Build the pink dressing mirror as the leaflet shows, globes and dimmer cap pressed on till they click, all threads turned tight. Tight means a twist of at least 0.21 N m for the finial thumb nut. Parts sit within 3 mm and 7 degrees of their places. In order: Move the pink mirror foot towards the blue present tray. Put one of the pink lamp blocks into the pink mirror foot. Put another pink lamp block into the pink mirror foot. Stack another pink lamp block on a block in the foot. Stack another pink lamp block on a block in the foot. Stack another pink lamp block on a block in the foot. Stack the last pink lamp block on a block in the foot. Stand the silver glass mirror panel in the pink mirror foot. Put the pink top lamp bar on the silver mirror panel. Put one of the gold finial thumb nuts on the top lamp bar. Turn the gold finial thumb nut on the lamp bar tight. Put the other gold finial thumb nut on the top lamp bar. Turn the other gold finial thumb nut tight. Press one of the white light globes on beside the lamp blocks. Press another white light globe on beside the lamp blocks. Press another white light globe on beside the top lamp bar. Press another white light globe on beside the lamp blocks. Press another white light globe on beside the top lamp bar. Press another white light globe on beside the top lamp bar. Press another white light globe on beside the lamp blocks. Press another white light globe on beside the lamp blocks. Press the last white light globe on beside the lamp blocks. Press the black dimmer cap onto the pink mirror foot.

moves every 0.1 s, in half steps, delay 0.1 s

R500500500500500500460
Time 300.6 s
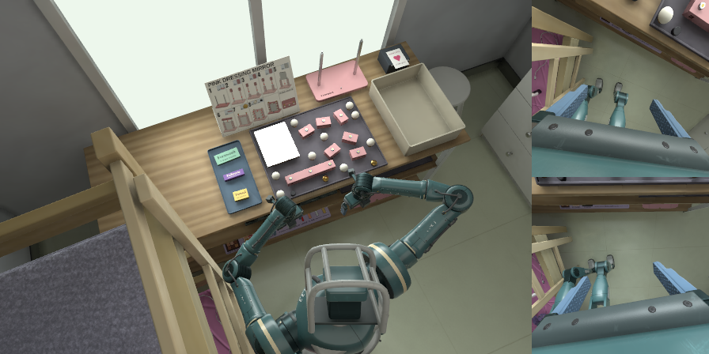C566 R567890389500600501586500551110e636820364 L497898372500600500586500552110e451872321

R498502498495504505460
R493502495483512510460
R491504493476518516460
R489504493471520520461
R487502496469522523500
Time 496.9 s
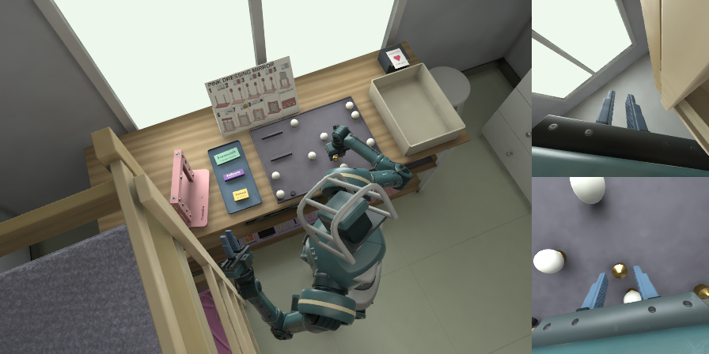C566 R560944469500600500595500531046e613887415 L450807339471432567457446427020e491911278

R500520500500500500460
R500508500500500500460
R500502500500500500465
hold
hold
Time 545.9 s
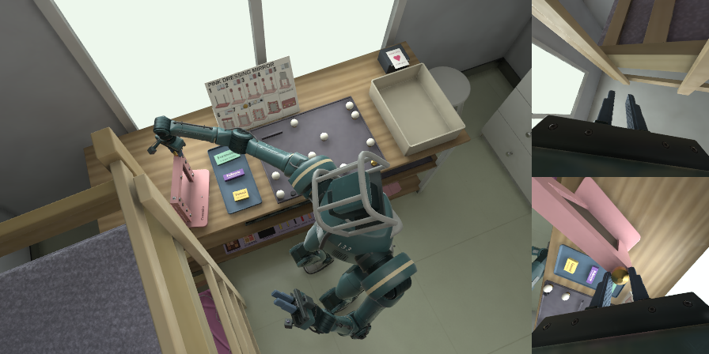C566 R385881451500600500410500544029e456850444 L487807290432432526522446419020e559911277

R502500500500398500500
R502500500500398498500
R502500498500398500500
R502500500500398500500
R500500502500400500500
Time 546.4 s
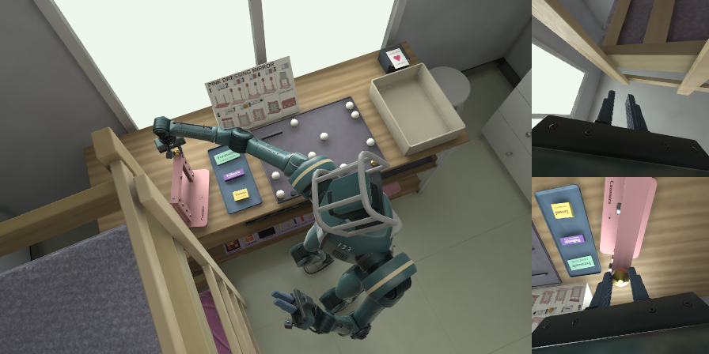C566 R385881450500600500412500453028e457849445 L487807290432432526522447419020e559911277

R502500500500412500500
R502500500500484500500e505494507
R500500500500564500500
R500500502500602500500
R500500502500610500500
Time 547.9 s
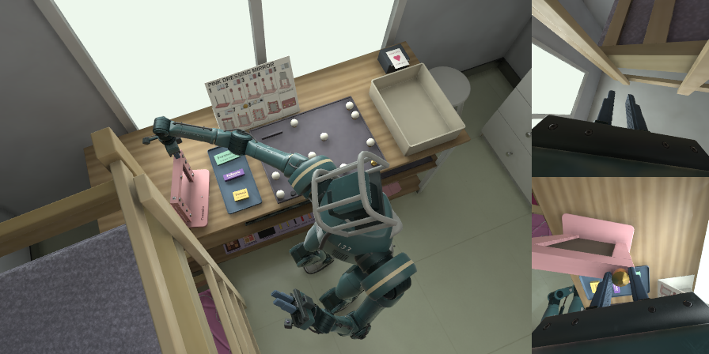C566 R384881451499600500472500596028e456851443 L487807290432432526522446419020e559911277

R506500501500612498500e500502500
R506500499500612498500
R506500499500610498500
R506500499498610498500
R506500497498610498500
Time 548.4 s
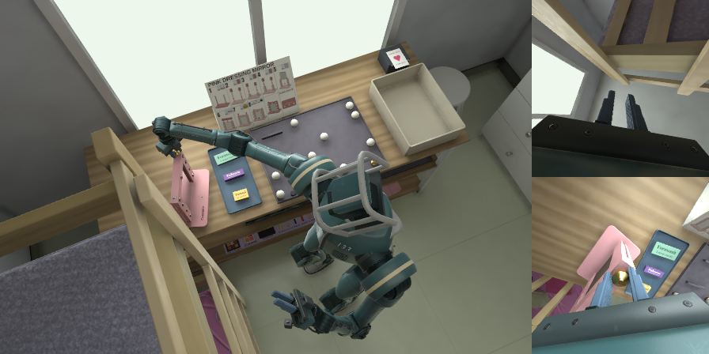C566 R385881451499600500568500573028e455852442 L487807290432432526522446419020e559911277

R504500497500610498500
R504500497500610500500
R504500497500610500500
R504500497498610498500
R502500498498610500500e498502498
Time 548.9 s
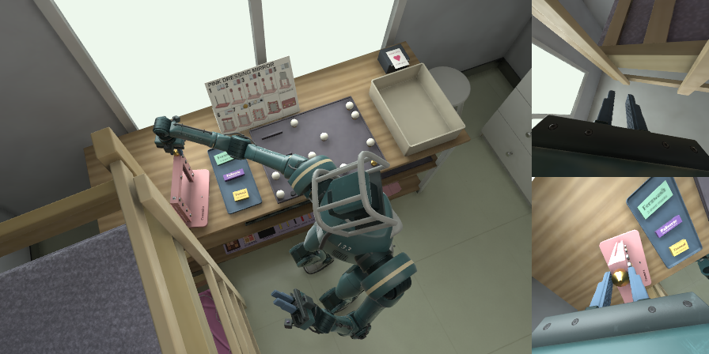C566 R385881451500600500598500478028e454854440 L487807290432432526522446419020e559911277

R502500498500610500500
R502500498500612500500e500502500
R500500498500612500500
R500500498500602500500e500498502
R500500500500564500500
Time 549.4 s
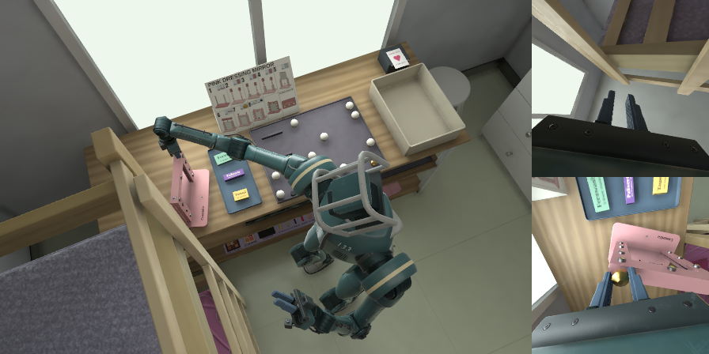C566 R385881451500600500530500405028e454855439 L487807290432432526522447419020e559911277

hold
R500500500500504500500
hold
hold
R500494500
R500490500
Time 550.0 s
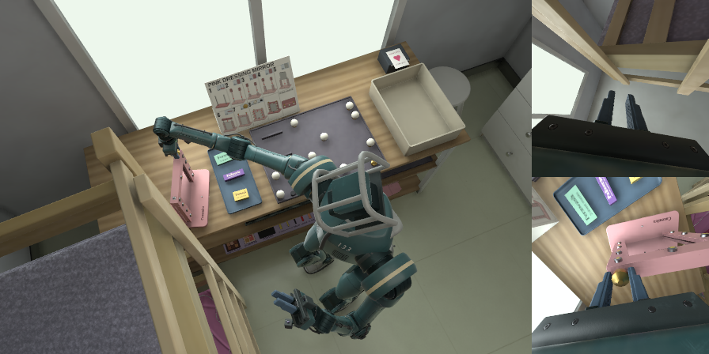C566 R385881451500600500502500400028e454855439 L487807290432432526522446419020e559911277

R500488500
Re501490504
hold
hold
R500494500500500502510
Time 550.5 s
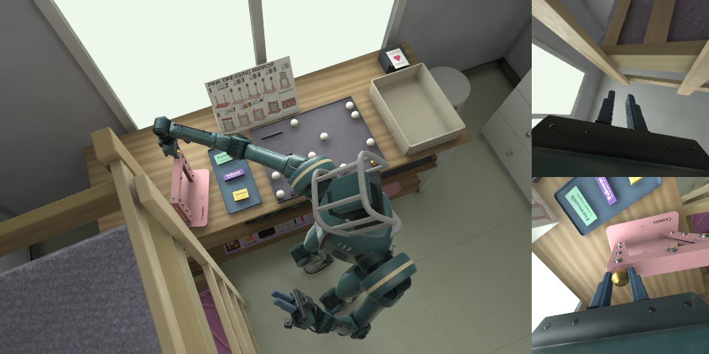C566 R385881451501600500502500400028e454854440 L487807290432432526522446419020e559911277

R500498500500492502507
R502502500500456500500
R500504500500418500500
R500502500500400500500
R500500500500396500500
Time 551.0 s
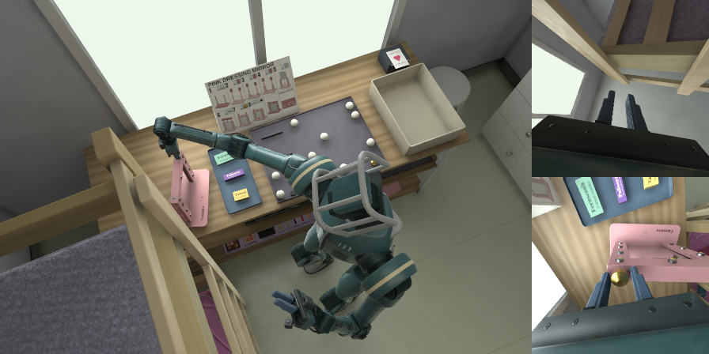C566 R385881451500600500533500406035e455854440 L487807290432432526522447419020e559911277

R500500500500394500500
R500500500500394500500
R500500500500396500500
R500500500500396500500
R500500500500396498500
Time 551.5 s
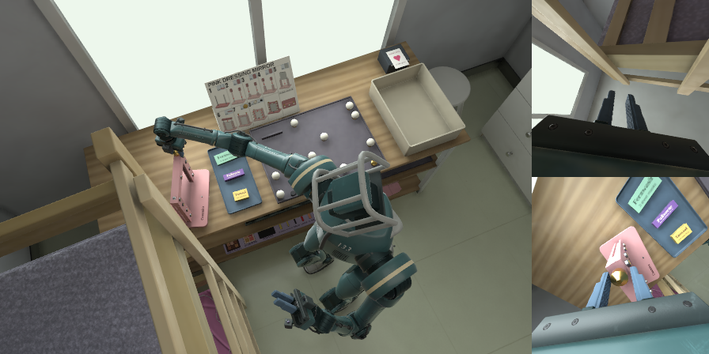C566 R385881451500600500597500476035e455853442 L487807290432432526522446419020e559911277

R500500500500396498500e505488507
R500500500500396500500
R500500500498396500500
R500500498498394500500
R500500500500394500500
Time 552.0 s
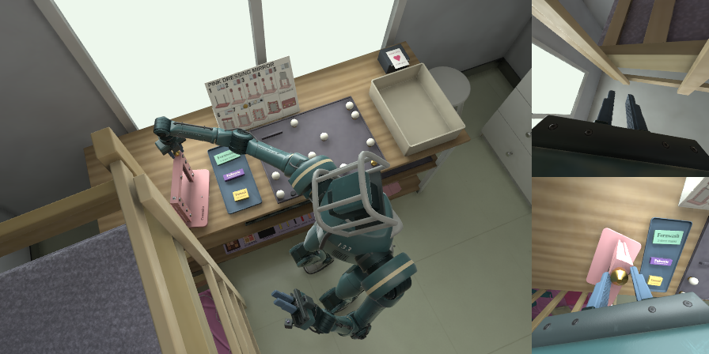C566 R385881451500600500580500560035e456851444 L487807290432432526522446419020e559911277

R500500502500396500500
R500500500500396500500
R500500500500396500500
R500500500500396500500
R500500500500396500500
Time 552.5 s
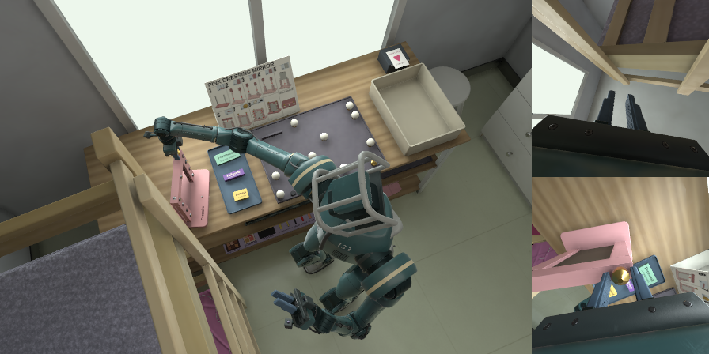C566 R385881451500600500484500599035e457849445 L487807290432432526522447419020e559911277

R500500500500396500500
R500500500500396500500
R500500500500394500500
R500500500500394500500
R500498500500396500500
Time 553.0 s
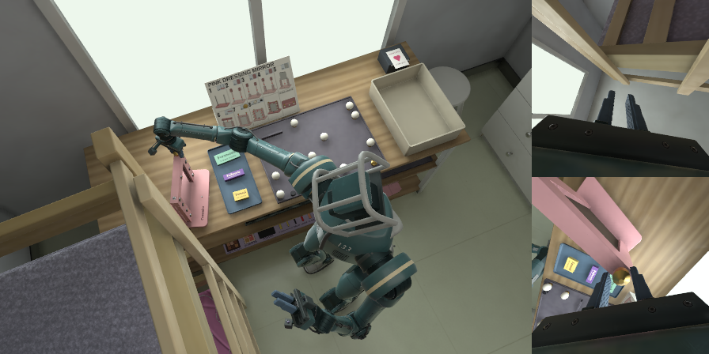C566 R385881451500600500409500541035e457849445 L487807290432432526522447419020e559911277

R500500500500396500500
R500500500498396500500
R500500500498396500500
R500500500500396500500e505492505
R500500500500396502500
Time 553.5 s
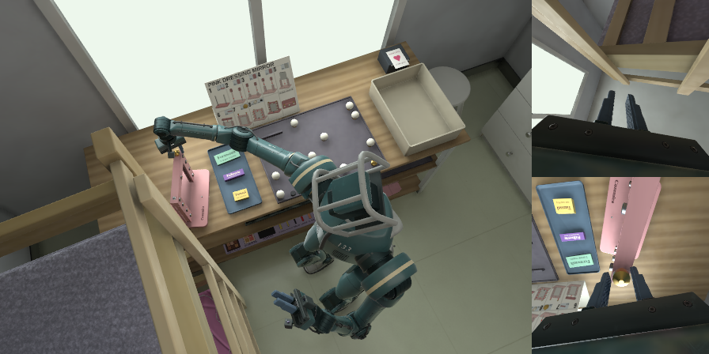C566 R385881451500600500415500447035e457848446 L487807290432432526522447419020e559911277

R500500500500410502465
R500500500500484500500
R500500500500566498500
R500500500500604500500
R500500502500610500500
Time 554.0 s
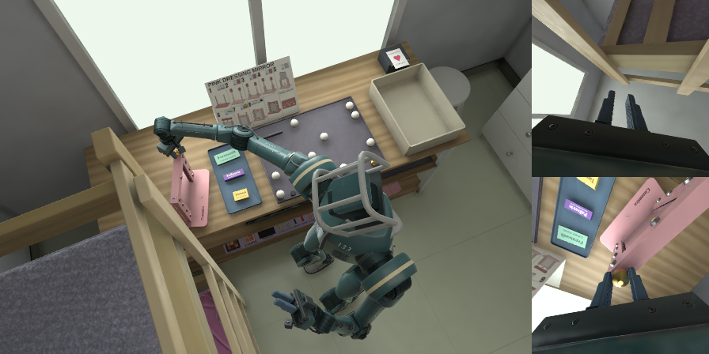C566 R385881450500600500437500422027e457847446 L487807290432432526522447419020e559911277

R500500502500610500500
R502500502500612500500
R502500502500612498500
R503500504500610498500e502498500
R505500503500610500500
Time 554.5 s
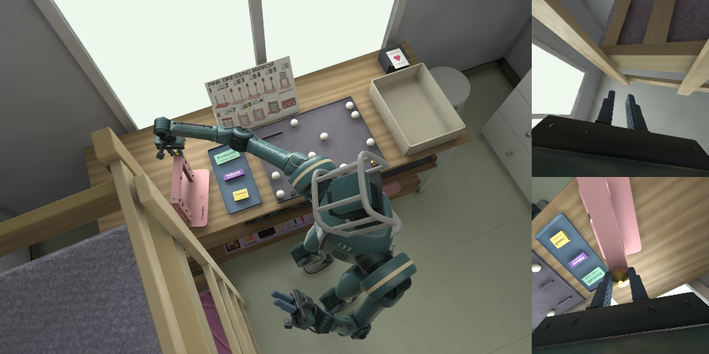C566 R385881450500600500401500515027e457848445 L487807290432432526522446419020e559911277

R505500503500612498500
R507500503500612498500
R506500501500612498500
R506500501500610498500
R506500501500610498500
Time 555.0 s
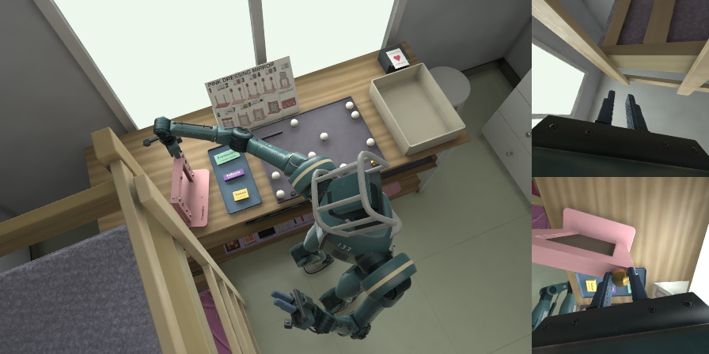C566 R384881451499600500463499593027e457849445 L487807290432432526522446419020e559911277

R508500499500610498500
R506500499498612498500
R506500499498612498500
R506500497498610498500
R506498497498610498500e500500500
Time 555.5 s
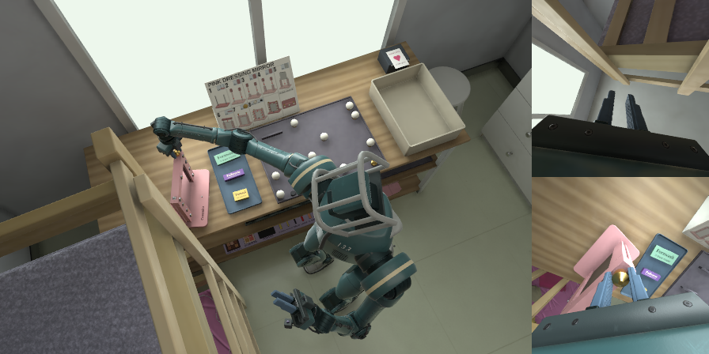C566 R385881451499600501562500579027e456851444 L487807290432432526522446419020e559911277

R505498495498610498500
R505498495498610500500
R505498495498610500500
R503498495498610500500
R503498495500610500500
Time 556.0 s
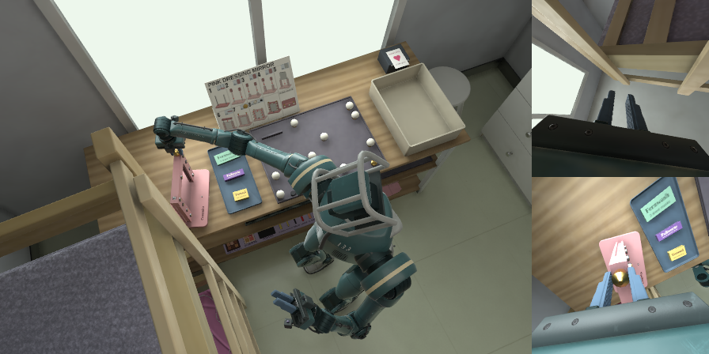C566 R385881451500600500599500487027e456852443 L487807290432432526522446419020e559911277

R503498495500610500500
R501498496500610500500
R501498496500610500500
R499498496500602500500
R500498498500564500500e502500500
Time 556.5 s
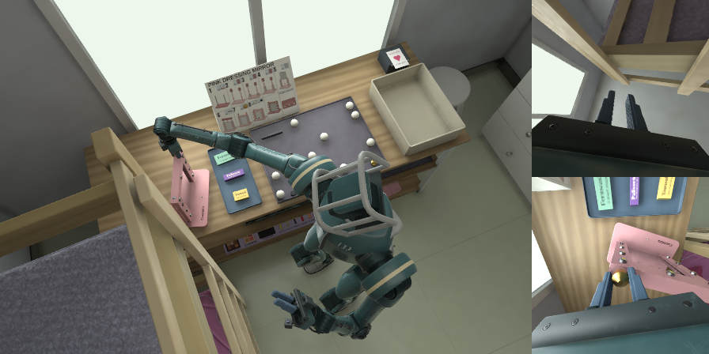C566 R385882451500600500539500408027e455854440 L487807290432432526522446419020e559911277

hold
R500498498500504500500
hold
hold
R500498498500456500510
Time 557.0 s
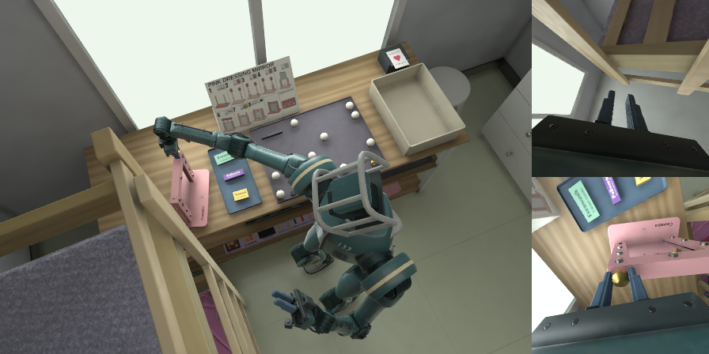C566 R385882451500600500511500401027e455854440 L487807290432432526522446419020e559911277

R500498498500412500508
R500498500500398500500
R500500502500398500500
R500500502498396500500
R500500500498396500500
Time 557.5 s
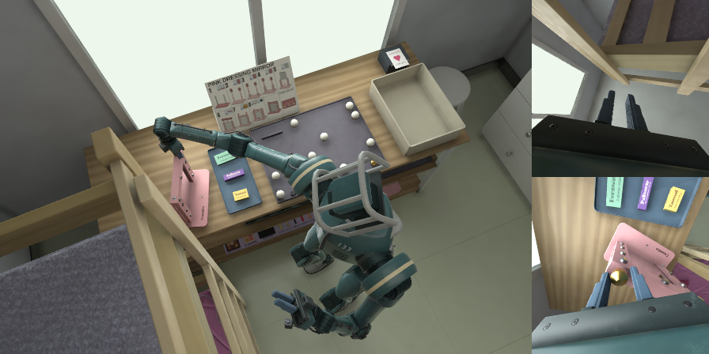C566 R385881450500600500573500432035e455853442 L487807290432432526522447419020e559911277

R500500500500398500500
R500500500500398500500
R500500500500396500500
R500500500500396500500
R500500500500396500500
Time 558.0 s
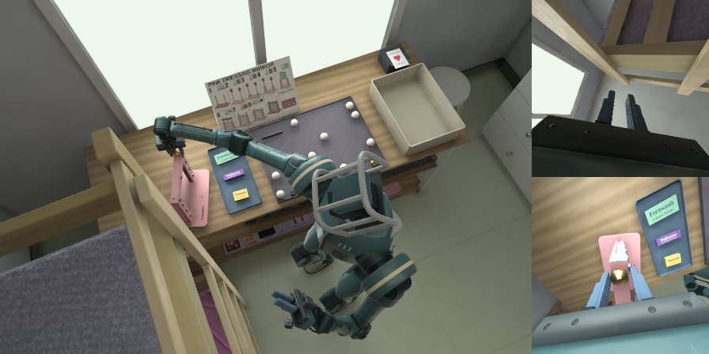C566 R385881451500600500598500522035e456852443 L487807290432432526522447419020e559911277

R500500500500398500500
R500500500500398500500
R500500500500396500500
R500500500500396500500e503488510
R500500500500398500500
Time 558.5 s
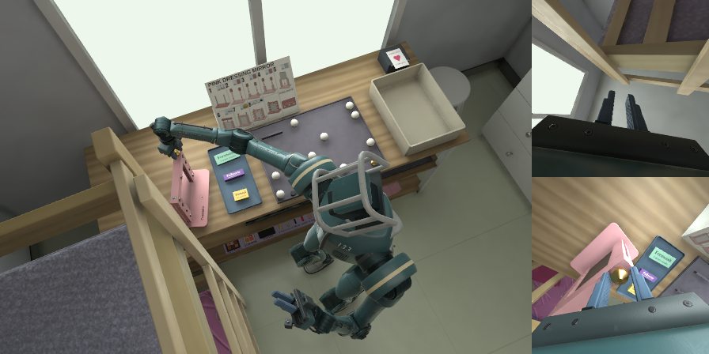C566 R385881451500600500546500589035e456851444 L487807290432432526522447419020e559911277

R500500500500398500500
R500500500500396500500
R500500500500396500500
R500500500500396500500
R500500500500398500500
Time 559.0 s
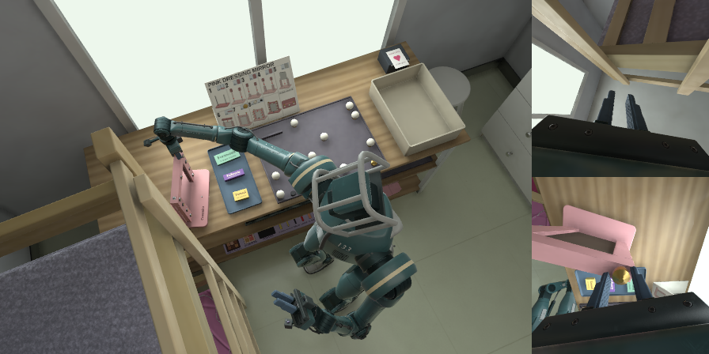C566 R385881451500600500444500583035e457849446 L487807290432432526522447419020e559911277

R500500500500398500500
R500500500500396500500
R500498500500396500500
R500500500500398500500
R500500500500398500500
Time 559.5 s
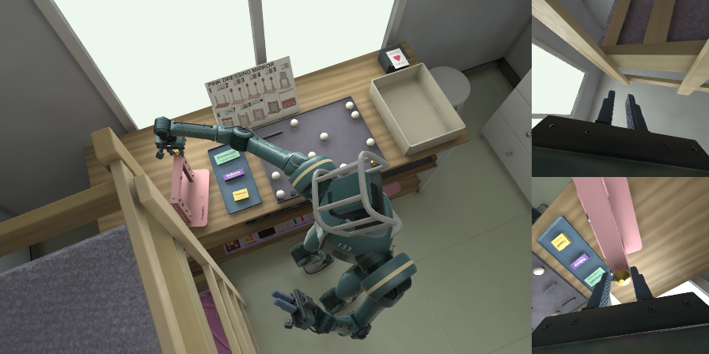C566 R385881451500600500400500500035e457848446 L487807290432432526522446419020e559911277

R500500500500396500500
R500500500500396500500
R500500500500396500500
R500500500500412500465
R500500500500486500500
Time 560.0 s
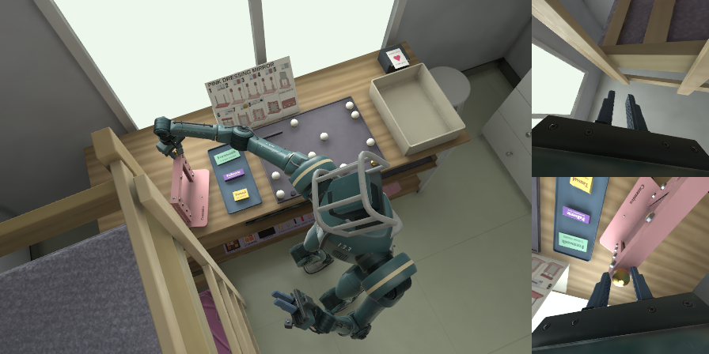C566 R385881451500600500444500417035e457847446 L487807290432432526522447419020e559911277

R500500500500566500500
R500500500500604500500e500496502
R500500500500610500500
R500500502500610500500
R502500502500610500500
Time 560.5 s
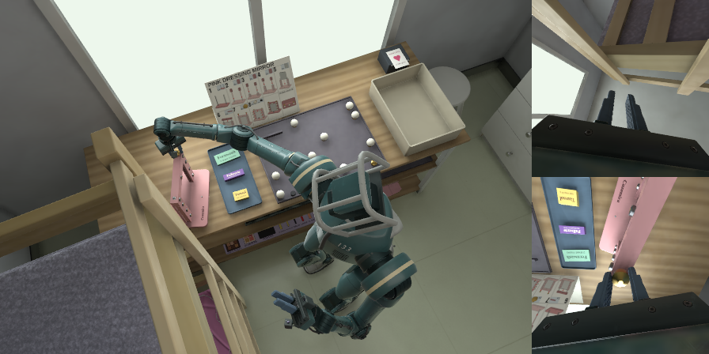C566 R385881450500600500412500453028e458847447 L487807290432432526522447419020e559911277

R503500504500612500500
R503498504500612498500
R505498503500610498500
R505498503500610498500
R507498503500612498500
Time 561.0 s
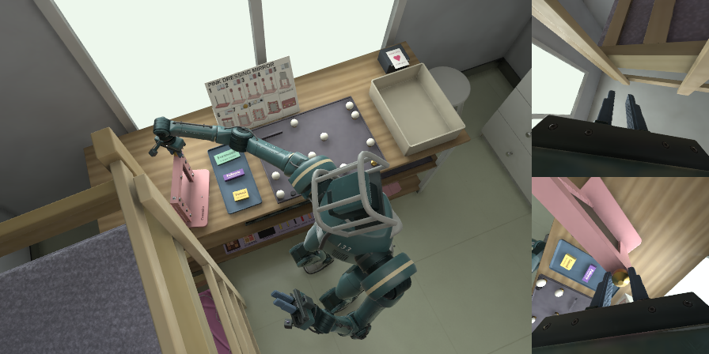C566 R385881450499600500414500552028e457848445 L487807290432432526522446419020e559911277

R507498503500612498500
R506498501500610498500
R508498501500610498500
R508498501500612498500e498502500
R508498499500612498500
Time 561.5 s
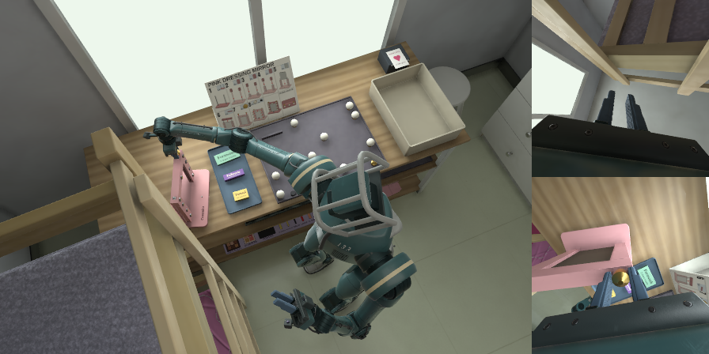C566 R384881451499600500501500600028e457850445 L487807290432432526522446419020e559911277

R508498499498610498500
R506498497498610498500
R506498497498610498500
R505498495498610498500
R505498495498610498500e497502496
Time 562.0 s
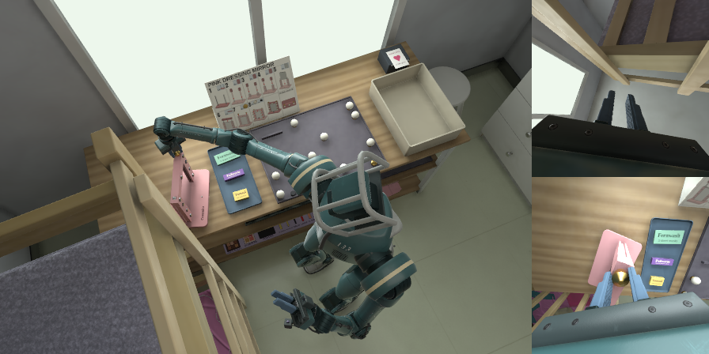C566 R385881451499600501582500558028e456851444 L487807290432432526522446419020e559911277

R505498495498610498500
R505498495498610500500
R503498495498610500500
R503498493498610500500
R501498496500610500500
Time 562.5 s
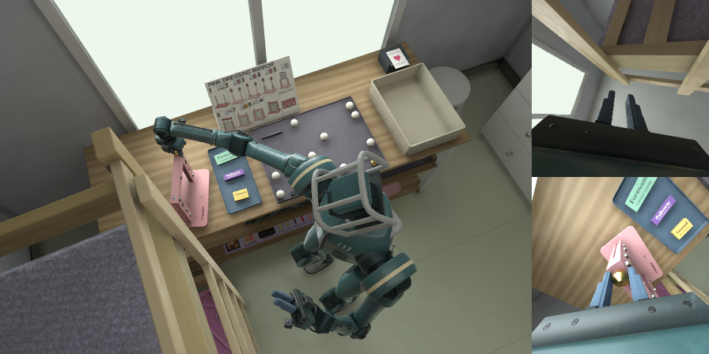C566 R385882451500600500586500450028e455853442 L487807290432432526522446419020e559911277

R501498496500610500500
R499498496500602500500e497500496
R500498498500564500500
R500496498500524500500
hold
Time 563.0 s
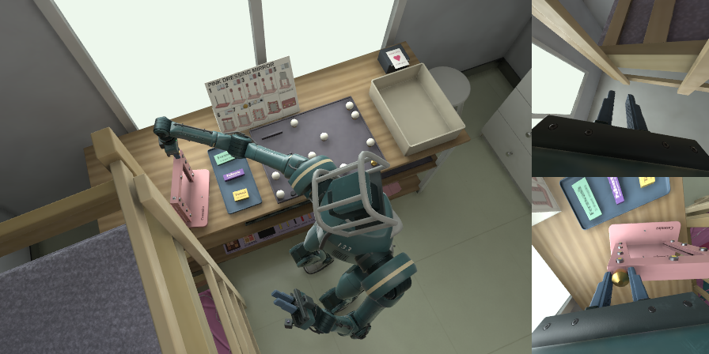C566 R385882451500600500515500401028e455854441 L487807290432432526522446419020e559911277

hold
R500496498498452502510
R500496498498406502507
R500498500500390500500
R500500500500390500500
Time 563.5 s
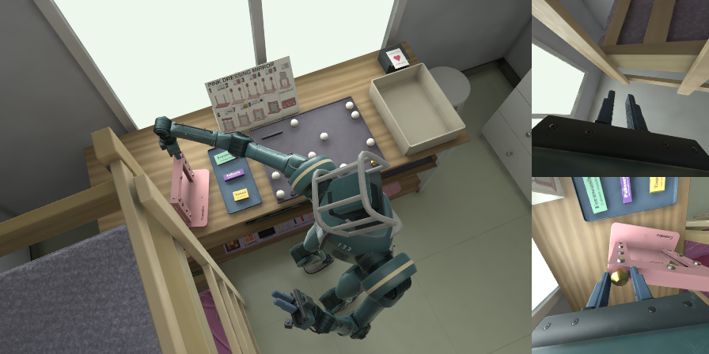C566 R385881450500600500545500411035e455854442 L487807290432432526522447419020e559911277

R500502500500390500500
R500500500500390500500
R500500500500390500500
R500500500500390500500
R500500502500390500500
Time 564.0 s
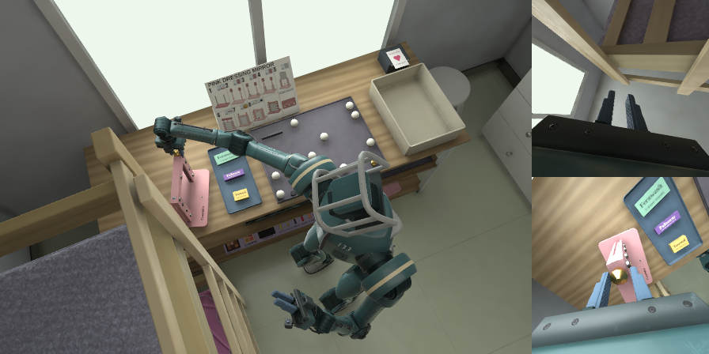C566 R385881450500600500600500494035e456852443 L487807290432432526522447419020e559911277

R500500502500390500500
R500500500500390500500
R500500498500388500500
R500500500500388500500
R500500500500390500500e503486510
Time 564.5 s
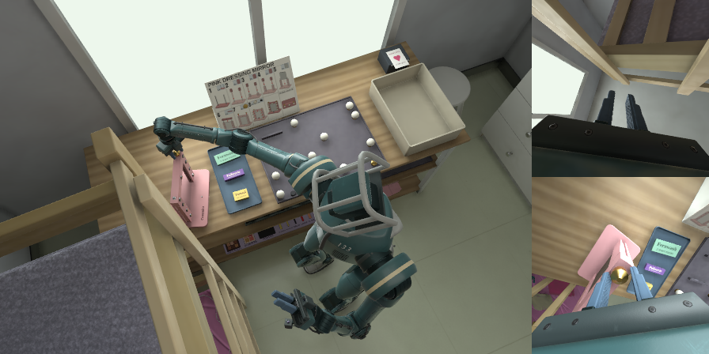C566 R385881451500600500556500583035e456851444 L487807290432432526522446419020e559911277

R500500500500390500500
R500500500500390500500
R500500500500390500500
R500500500500390500500
R500500500500390500500
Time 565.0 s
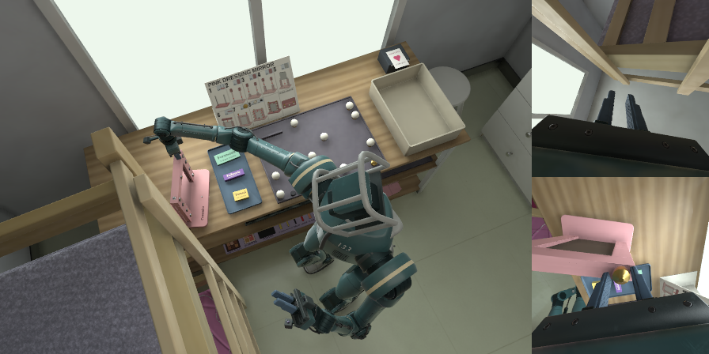C566 R385881451500600500457500590035e457849446 L487807290432432526522447419020e559911277

R500500500500390500500
R500500500500390500500
R500500500500390500500
R500500500500390500500
R500500500500390500500
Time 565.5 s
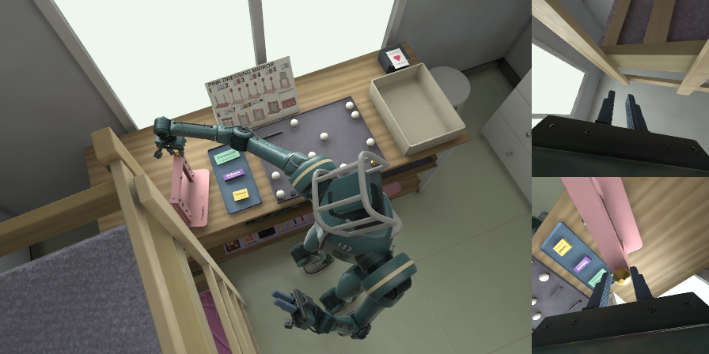C566 R385881450500600500400500508035e457848446 L487807290432432526522447419020e559911277

R500500500500390500500
R500500500500388500500
R500500500500388500500
R500500500500404500465
R500500500500482500500
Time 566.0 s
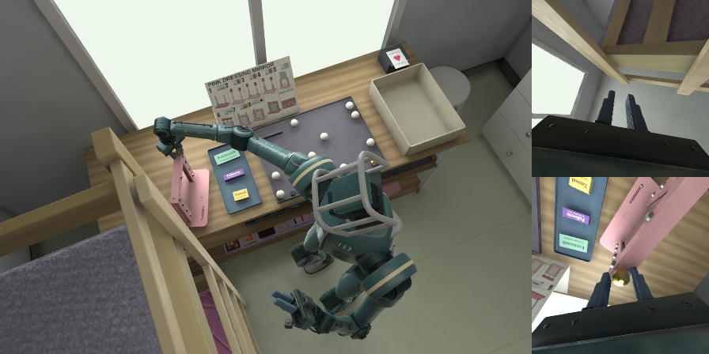C566 R385881451500600500443500418035e457847446 L487807290432432526522447419020e559911277

R500500500500566500500
R500500500500604500500
R500500502500610500500e500496502
R500500502500610500500
R502500502500612500500
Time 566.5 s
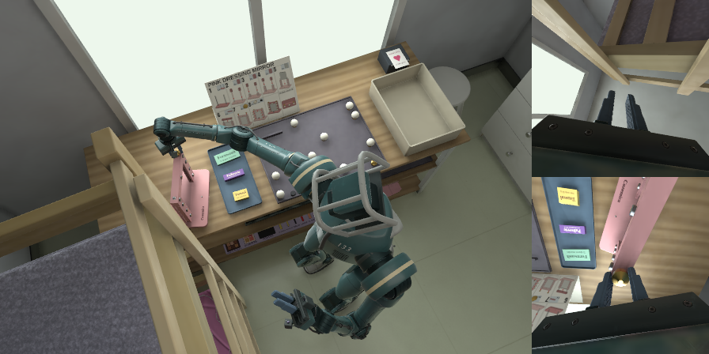C566 R385881450500600500412500452027e457847446 L487807290432432526522447419020e559911277

R502500502500612500500
R503500504500610500500
R505498503500610500500
R505498503500612500500
R507498503502612498500
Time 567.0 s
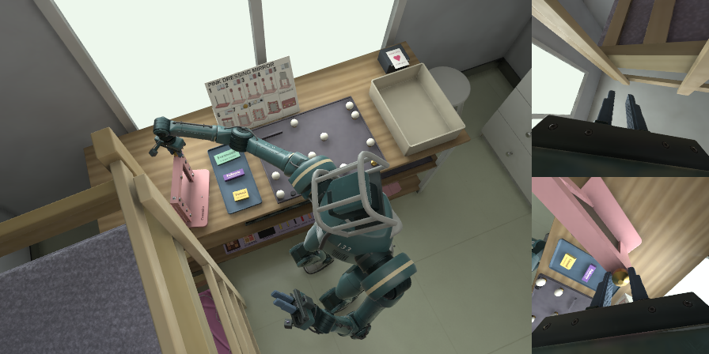C566 R385881450499600499414500551027e457848446 L487807290432432526522447419020e559911277

R506498501502610498500
R506498501500610498500
R506498501500610498500
R506498501500610498500
R508498499500612498500e500500502
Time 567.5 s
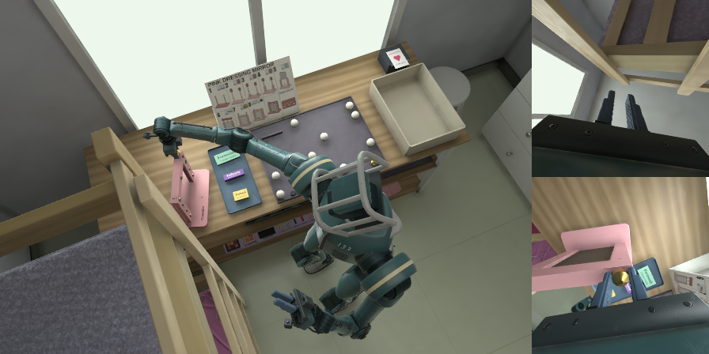C566 R384881451499600500501500600027e456850445 L487807290432432526522446419020e559911277

R508498499500612498500
R506498497498610498500
R506498497498610498500
R505498495498610498500
R505498495498610498500
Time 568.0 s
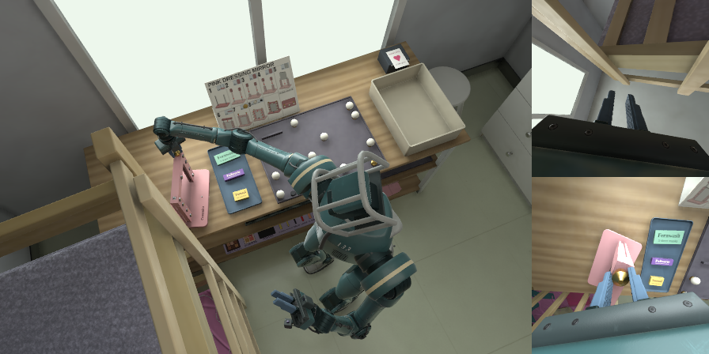C566 R385881451499600500587500549027e456851444 L487807290432432526522446419020e559911277

R505498495498610500500
R505498495500610500500
R503498495500610500500
R503498495498610500500
R501498496498610500500e495502497
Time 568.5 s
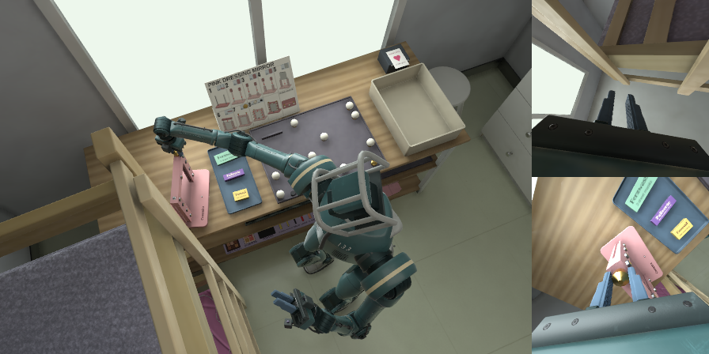C566 R385882451500600500591500459027e455853442 L487807290432432526522446419020e559911277

R501498496500610500500
R499498496500602500500
R500498498500564500500
hold
R500498498500504500500
